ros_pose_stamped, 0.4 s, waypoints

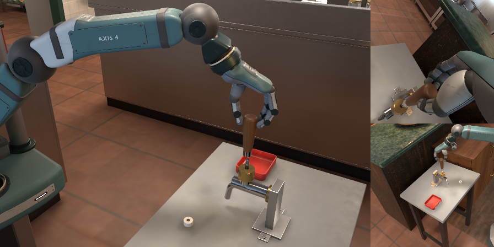R 620 389 1104, 0 0 -100, 83 55 0, 26, tips 15 25 124, 24 65 125, 6 65 125. Camera 969 -236 1490, -57 66 -49, 76 65 -1
pose: {position: {x: 0.6205, y: 0.3890, z: 1.1045}, orientation: {x: 0.473, y: 0.881, z: 0.000, w: 0.001}}
gripper: {position: 0.0259}
thumb: {thumb_x: 0.0154, thumb_y: 0.0245, thumb_z: 0.1242}
index: {index_x: 0.0239, index_y: 0.0654, index_z: 0.1250}
middle: {middle_x: 0.0062, middle_y: 0.0654, middle_z: 0.1254}

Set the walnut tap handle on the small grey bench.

pose: {position: {x: 0.5734, y: 0.3980, z: 1.0839}, orientation: {x: 0.452, y: 0.892, z: 0.001, w: 0.000}}
gripper: {position: 0.0105}
thumb: {thumb_x: 0.0163, thumb_y: 0.0356, thumb_z: 0.1222}
index: {index_x: 0.0229, index_y: 0.0595, index_z: 0.1239}
middle: {middle_x: 0.0062, middle_y: 0.0584, middle_z: 0.1234}
